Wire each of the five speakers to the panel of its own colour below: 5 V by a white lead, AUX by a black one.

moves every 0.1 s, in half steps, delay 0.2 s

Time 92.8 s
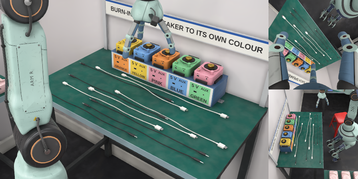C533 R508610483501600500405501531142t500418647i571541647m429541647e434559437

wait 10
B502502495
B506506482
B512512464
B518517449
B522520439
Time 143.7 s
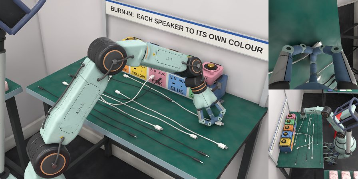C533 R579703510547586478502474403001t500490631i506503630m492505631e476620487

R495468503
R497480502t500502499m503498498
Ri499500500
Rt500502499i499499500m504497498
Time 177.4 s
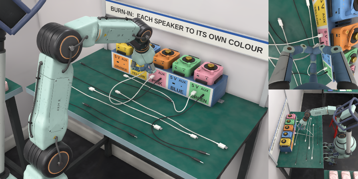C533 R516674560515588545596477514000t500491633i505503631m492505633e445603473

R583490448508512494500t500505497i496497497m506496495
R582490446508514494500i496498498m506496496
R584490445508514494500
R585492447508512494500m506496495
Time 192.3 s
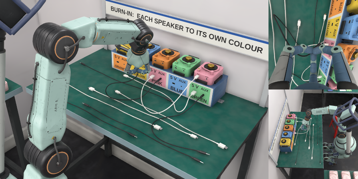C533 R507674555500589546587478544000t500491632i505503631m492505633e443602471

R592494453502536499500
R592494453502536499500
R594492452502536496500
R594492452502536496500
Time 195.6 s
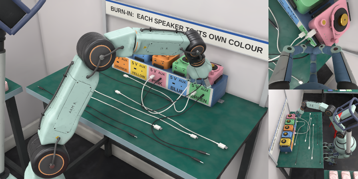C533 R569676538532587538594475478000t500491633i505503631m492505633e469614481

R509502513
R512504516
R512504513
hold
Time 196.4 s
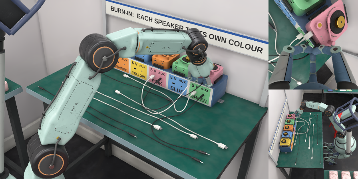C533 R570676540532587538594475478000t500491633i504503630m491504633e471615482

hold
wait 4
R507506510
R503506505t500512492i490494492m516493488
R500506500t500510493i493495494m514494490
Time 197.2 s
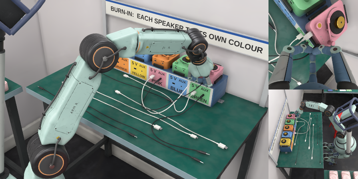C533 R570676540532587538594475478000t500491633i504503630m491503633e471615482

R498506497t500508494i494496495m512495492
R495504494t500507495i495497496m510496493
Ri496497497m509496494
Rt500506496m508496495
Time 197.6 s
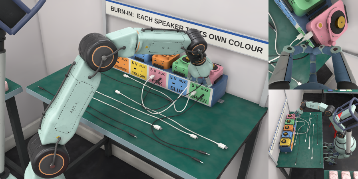C533 R570676540532587539594475478000t500491633i504503630m491504633e470614481

Ri496497498m507496495
Rt500505497i497497498
R499504496
R498504494t500503497i499499499m504497496
R496502491t500498499i504501501m499500499
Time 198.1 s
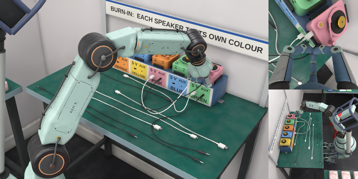C533 R570676539532587539594475478000t500491633i505504631m492505633e470614481

R492494489t500493499i508504501m495503499
R488482484t500494500i507504502m495503500
R479468474t500494500i507504501m494504500
R465460468498498501500t500496501m496502501
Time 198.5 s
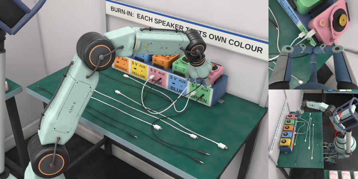C533 R568675537532587538594475478010t500486632i511506632m489507632e468612480

R442474485498484501500t500497500
R426498506498472501500
R416512521497466502500
R418516527496464501500
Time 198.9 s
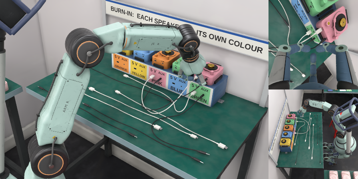C533 R556670534527587541596475489018t500482633i515508632m485509633e458607476

R418518530497464502500
R418518530497464502500
R418518530498462501500
R419518528498464501500
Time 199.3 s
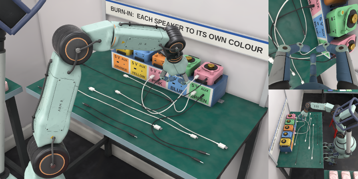C533 R538673540515588544596476516019t500482632i515509632m485509633e451605475

R418518527500464503500
R418518527500464503500
R418516527500464503500
R418518527500464503500
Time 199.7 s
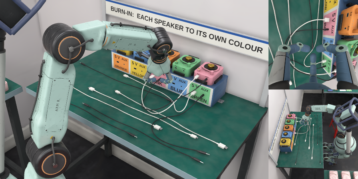C533 R519678547502589546588476541019t500482632i515509632m485509633e446603473

R420518526500464503500
R420516526501462502500
R419514524501462502500
R420514523502464503500
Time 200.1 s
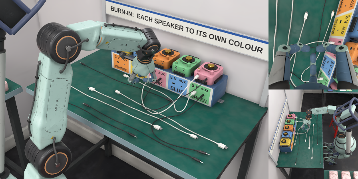C533 R501681553489589544573477564019t500482632i515509632m485509633e443602471

R419516524502464503500
R421516524504464502500
R419514524505464504500
R419514524503464505500
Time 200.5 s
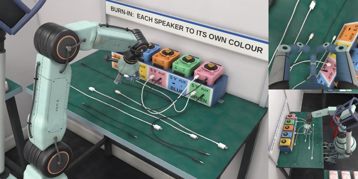C533 R483685558476588541553477581019t500482632i515509632m485509633e442602471

R420514523502464503500
R425518522504466502500
R434536518504472502500
R449552515502476503500
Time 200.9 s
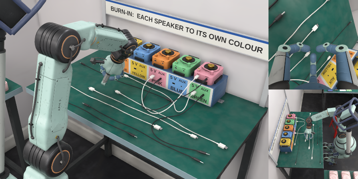C533 R465688563465587535530475592019t500482632i515509632m485509633e443603473

R471552508
R490542503501496502500
R500524500
hold
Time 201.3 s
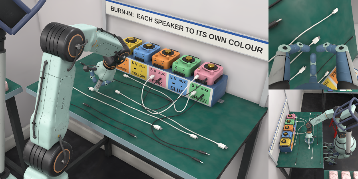C533 R457699565460586532520475595019t500482632i515509632m485509633e446604478

R500500500
hold
hold
hold
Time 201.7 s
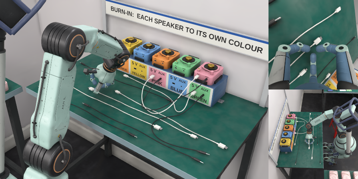C533 R457700565460586532520475595019t500482632i515509632m485509633e446604478

R489504508
R477510516
R474518519
R479524515
R489524508
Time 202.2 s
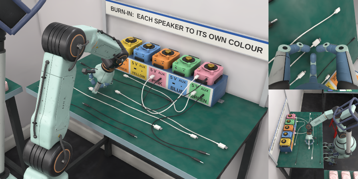C533 R454701568460586532520475595019t500482632i515509632m485509633e446605480

R497518502
R499510498
Rm499500500
hold
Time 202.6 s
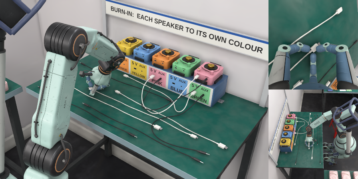C533 R452705569460586532521474594018t500483632i515509632m486509632e447606481

hold
R498504501t500504501i496498500m503497500
hold
Ri496498500
Rt500504500i496498500m503497500
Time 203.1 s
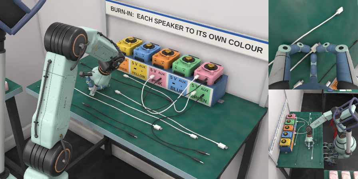C533 R452705569460586532520475595015t500485632i513508632m487509632e447606481

Rt500501499i498499499m501498499
Rt500503498i496497497m504497497
Rt500505497i493496495m507495495
hold
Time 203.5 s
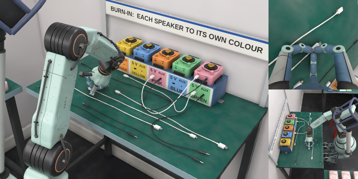C533 R452705569460586532520474594007t500488632i510506632m490507632e447606482

R500502500i497498498m504497498
Rt500502499i499499500m503497499
R500496500t500503499
R500488500t500503498i498499499m504496497
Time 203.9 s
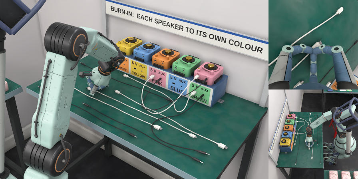C533 R452706569460586532521474594001t500490631i506503629m492506631e447606482

R502476499i498499499m504497497
R503468498t500503498
R505464497t500503499m504497498
R505468497
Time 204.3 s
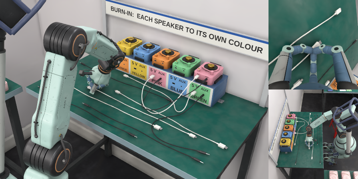C533 R452702569460586532521475594001t500490632i506503630m492505631e446605479

R502482499
R500494500
hold
hold
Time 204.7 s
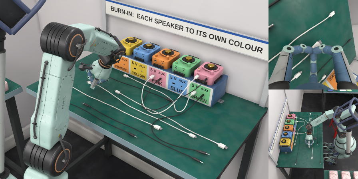C533 R453697568460586532521474594001t500491632i506503630m492505632e445604478

hold
hold
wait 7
R512486489
R525472477
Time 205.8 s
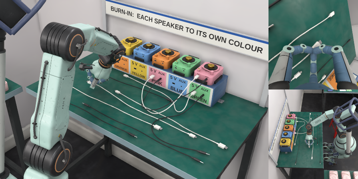C533 R453697569460586532521475594001t500491632i506503630m493505632e445604478

R536460457500506500500
R543456440499516498500
R532470428499526498500t500504498i497498499m504496497
R520488424496532498500i496498498m505496496
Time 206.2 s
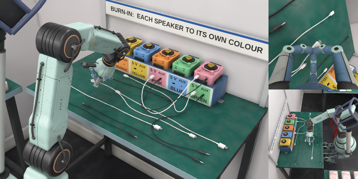C533 R460689560462586534526474593001t500491632i506503630m493505632e441602470

R511498426493536497500i497498499
R507502428495536496500t500505497i496498498
R507504428496536498500i495497497m506495495
R511502433496536498500m507495495
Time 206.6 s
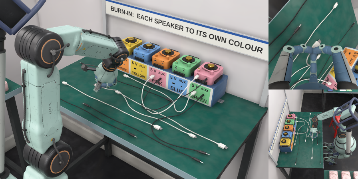C533 R464687543473587541549476584001t500491632i506503631m493505632e430599455

R518502443496538498500
R525502453496536498500
R535502463498536497500
R542502472500538497500m506495495
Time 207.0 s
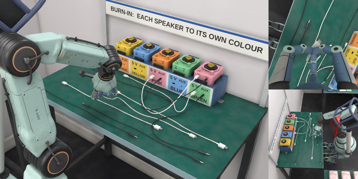C533 R468688531486588545570477568000t500491633i506503631m493505633e418600447

R551500485500538497500i496498498m505496496
R562500497500538497500t500504497
R570500509503536498500
R578500520505536497500
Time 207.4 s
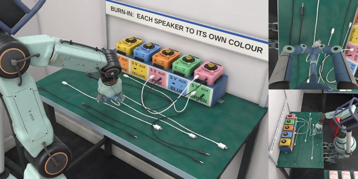C533 R479688527501588548586475545000t500491633i506503631m493505633e414600448

R584500531504536495500
R591498541506536495500t500505497i495498497m506496495
R594498546506534495500m507495495
R593498547506534495500t500506496i494497496m507495494
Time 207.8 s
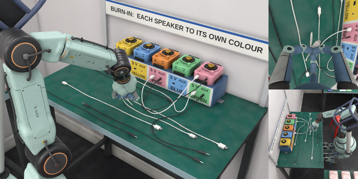C533 R498688533516586549594472519000t500491633i506503631m493505633e423599456

R593498547508534494500
R593498547508532494500
R589504549508530494500
R581512548508528494500
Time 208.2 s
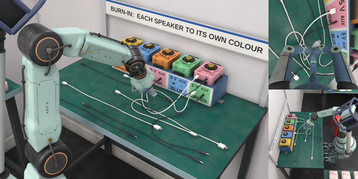C533 R519687543530583547595469494000t500491633i506503631m493505633e436600466

R560528543508518494500
R538540536507506493500
R525532531505502494500
R519520526
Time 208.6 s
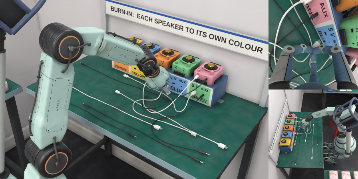C533 R533693552540579547592466479000t500491633i506503631m493505633e447604475

R509508516t500505497i495498497m506495495
Rt500504497i496498498m505496496
R498500501502500499500
R500500500
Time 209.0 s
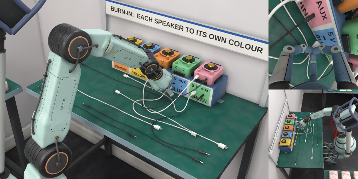C533 R536695555541578547591465479000t500491633i506503631m493505633e450605477

hold
R500500500503500500500
R500496500510502503500
R502494499517504503500
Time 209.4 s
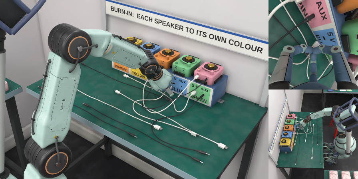C533 R536695556541577549591465478000t500491633i506503631m493505633e450605477

R506496501514504502500
R507498507507502503500
R508500511
R507498510
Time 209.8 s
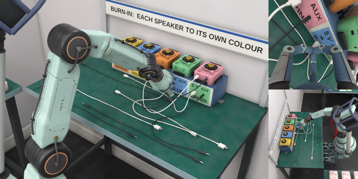C533 R537694556541574554591470473000t500491633i506503631m493505633e450605477

R506498508502500499500
R505500506
R503500505
R502500503
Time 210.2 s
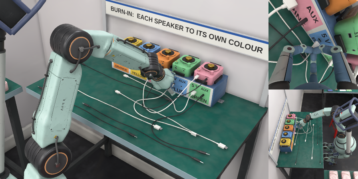C533 R538694558541573555591470473000t500491633i506503631m493505633e452606478

R502500503500504500500
R501500504500510500500
R499500506500512500500
R499500506500512500500t500505497i495498497m506496495
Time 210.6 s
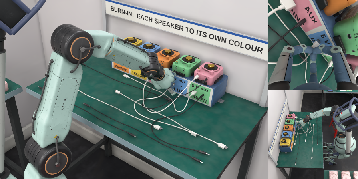C533 R539694559543573553590470470000t500491633i505503631m492505633e452606478

R499500506500508500500t500506496i495497496m507495494
R499500506500506500500
hold
hold
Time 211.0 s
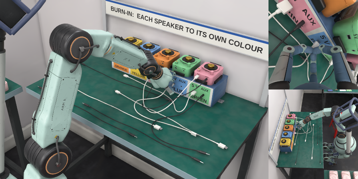C533 R538694559546573550588470464000t500491633i505503631m492505633e451606478

hold
Rt500509493i490495492m512493490
R503500505t500513490i486492487m517490485
R506500508t500514490i485492487
R508500511m517489484
R511500512
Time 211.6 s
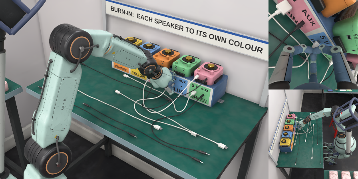C533 R538694560546573550588470463000t500491632i505503631m492505633e451606479

R512502513
R510502515
R514500517
hold
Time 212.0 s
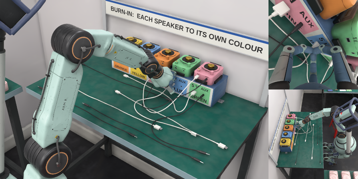C533 R539694561546573550588470464000t500491633i505503631m492505633e453607480

hold
R509500509t500512491i487493489m516491486
R503500500t500510493i490494492m513492489
R498500497t500509495i492495494m511493492
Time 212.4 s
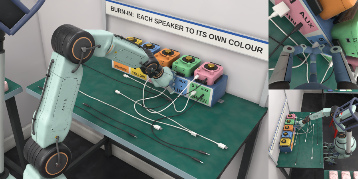C533 R539694561546573550588470464000t500491632i505503631m492505633e452607480

R495500494t500507495i493496495m509494493
Rt500506497i495497497m507495495
Rt500505497i496498497m506496495
hold
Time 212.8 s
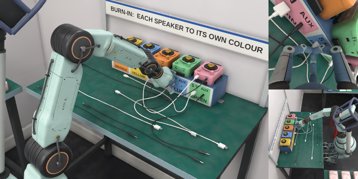C533 R539694560546573550588470463000t500491633i505503631m493505633e452606479

hold
R497500495t500504497i496498497m505496496
R494498492t500500498i500500499m501498497
R491488487t500494499i506504500m495502499
R487478482498500501500i506504501m495502500
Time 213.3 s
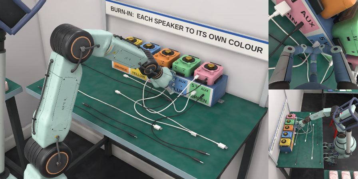C533 R538694560546573550588470463000t500492633i506503632m493505633e451606478

R483468476491500509500t500492501i508505502m493504501
R474466474484496516500t500495501i506503501
R458472493483486514500
R441482518483476510500t500499500
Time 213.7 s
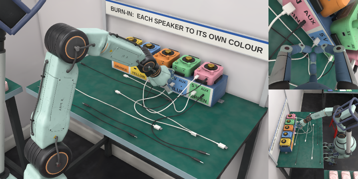C533 R535689555543577548589472465014t500485633i512507633m487507632e447604474

R430492540486468505500
R425502554491464504500
R428504557494464502500
R428504557494462502500
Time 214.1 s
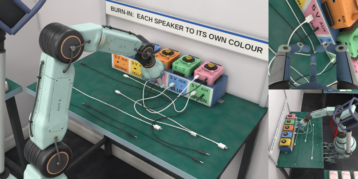C533 R521686560529584545596474486018t500483633i515509633m485509633e445603474

R428504557494462502500
R427504560494460502500
R428504557496462501500
R426504558496462501500
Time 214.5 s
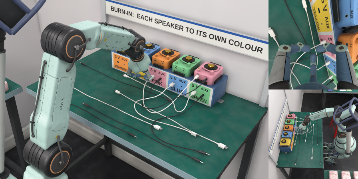C533 R505687573516587547596475514018t500483633i515509633m485509633e447605478

R426504555496462501500
R428502557497462502500
R428502557498462501500
R426502558498462501500
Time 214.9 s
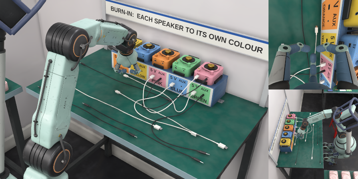C533 R488688586502589545588476542018t500483633i515509633m485509633e449607484

R428502554498462501500
R428504554498462501500
R428504557500462500500
R428502557501462502500
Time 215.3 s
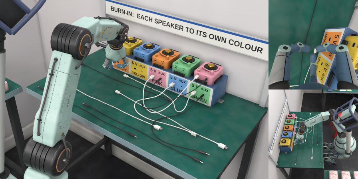C533 R472688598489590542572478566018t500483633i515509633m485509633e449611494

R428502554501462502500
R428502554501462502500
R429502556501462502500
R429506556501462502500
